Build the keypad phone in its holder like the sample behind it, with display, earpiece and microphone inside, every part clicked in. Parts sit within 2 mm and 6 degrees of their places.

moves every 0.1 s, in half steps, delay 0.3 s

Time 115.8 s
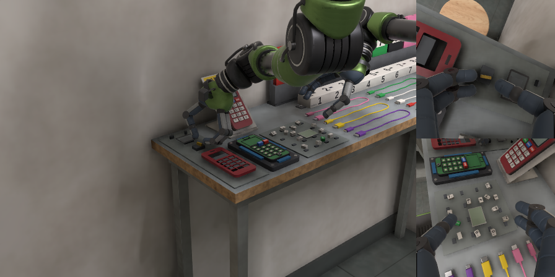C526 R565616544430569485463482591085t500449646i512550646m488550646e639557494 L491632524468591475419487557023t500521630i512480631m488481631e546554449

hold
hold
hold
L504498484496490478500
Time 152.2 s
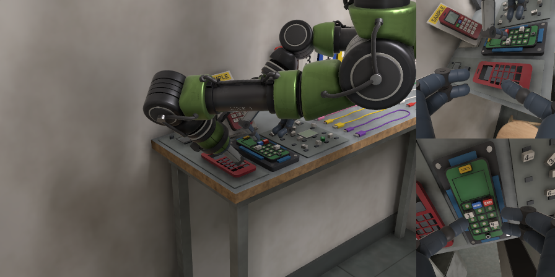C526 R531626515500600500589500545041t500469631i512528631m488528631e629557499 L503615490518552584568555451040t500529630i512472631m488472631e560557425

R510496508498500500500t500509500i500491500m500491500
R526490526494500498500t500512500i500487500m500488500
R544490548488500498500t500512500m500488500
R562494566486500496500t500508496i500494497m500494497
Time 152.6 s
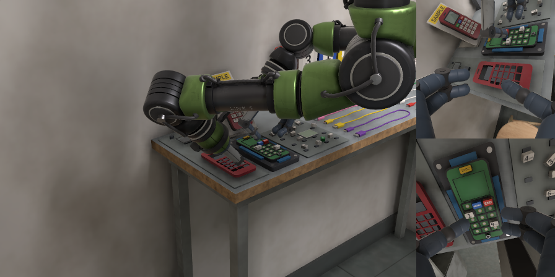C526 R531626515500600500589500545040t500471630i512528631m488528631e629557499 L503615490518552584568555451040t500529630i512472631m488472631e560557425

R572502578484500494500t500503500i500497500m500497500
R574510582482500494500t500507496i500494497m500494497
R566518572484500494500t500514492i500488495m500489495
R548522554488500496500t500502499i500498499m500498499
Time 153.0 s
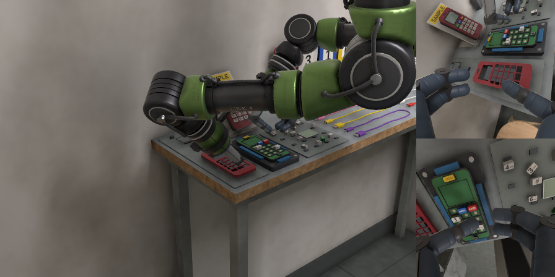C526 R537625522501600495589501545015t500484629i512516631m488516630e631557499 L503615490518552584568555451040t500529630i512472631m488472631e560557425

R530518532t500494505i500504503m500504503
R516510516496500498500t500491506
Ri500504502
hold
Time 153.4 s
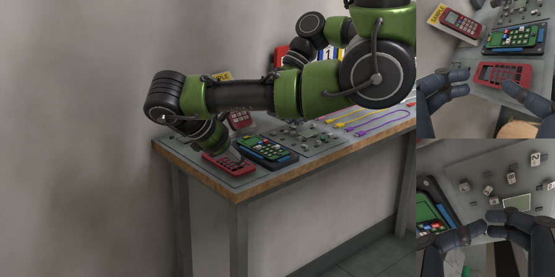C526 R549628535504599484590503544000t500492625i512509628m488509627e631557502 L503615490518552584568555451040t500529630i512472631m488472631e560557425

hold
hold
hold
R500500498
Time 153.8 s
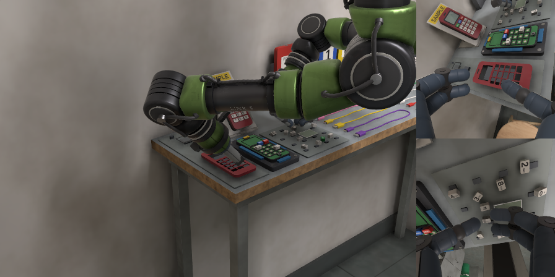C526 R550629536505598483590503544013t500485629i512514631m488514631e630557502 L503615490518552584568555451040t500529630i512472631m488472631e560557425

hold
R500500498
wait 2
R502510500502498500500
R502520500502496500500
R502524498
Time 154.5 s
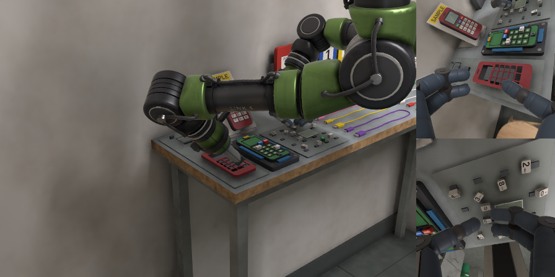C526 R550629536505598483590503544013t500485629i512514631m488514631e630557502 L503615490518552584568555451040t500529630i512472631m488472631e560557425

R502522498500496500500
R502514498
R502510500
hold
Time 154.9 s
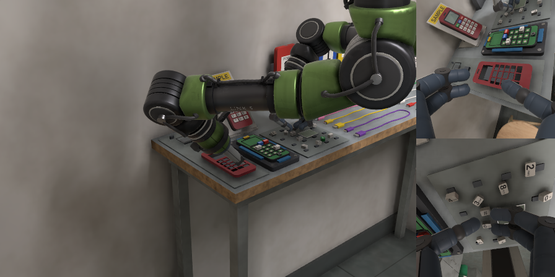C526 R550632536506599484589502546013t500485629i512514631m488514631e629556503 L503615490518552584568555451040t500529630i512472631m488472631e560557425

hold
hold
Rt500504500i500496500m500496500
Rt500505500i500495500m500495500
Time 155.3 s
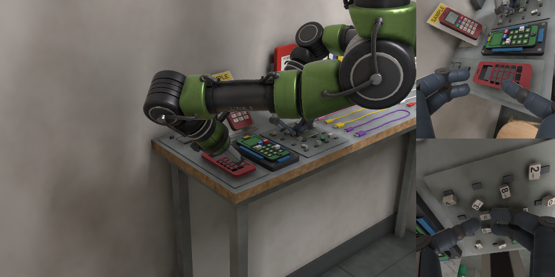C526 R550634536506599484588503547013t500485629i512514631m488514631e629556503 L503615490518552584568555451040t500529630i512472631m488472631e560557425

Rt500505500i500495500m500495500
Rt500505500i500495500m500495500
Rt500499500i500500499m500495500
R502500498t500501499i500498499m500500499
R502498498m500501499
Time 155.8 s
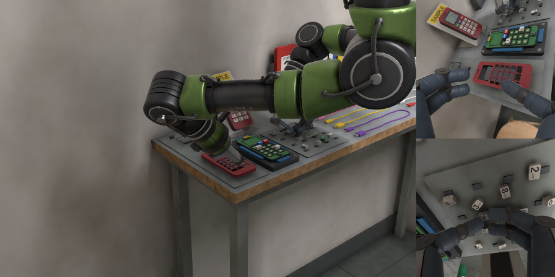C526 R550634537506599484588503547004t500489630i512511631m488509631e629556503 L503615490518552584568555451040t500529630i512472631m488472631e560557425

R502492498t500502499
R500484496
R492472478498502500500
R484464456498502498500
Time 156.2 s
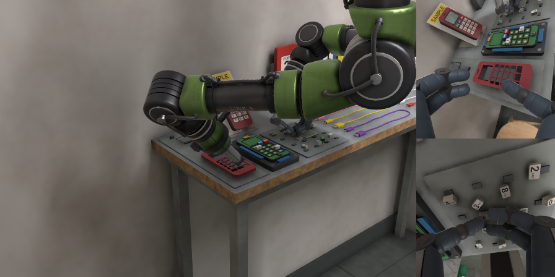C526 R550634536506599484588503547003t500489629i512511631m488508630e629556503 L503615490518552584568555451040t500529630i512472631m488472631e560557425

R474466428496504496500
R464472408496504496500
R460482396494504496500
R460492394494504496500
